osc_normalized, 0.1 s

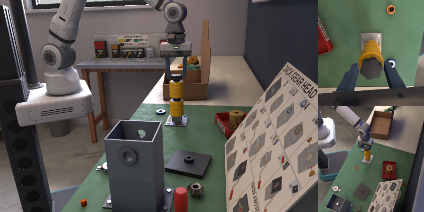R 465 -327 190, 0 0 -100, -88 47 0, 49. Camera 67 -1211 421, 32 88 -34, 93 -36 -4

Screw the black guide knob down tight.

[0.000, 0.000, 0.000, 0.000, 0.000, 0.058, 0.84]
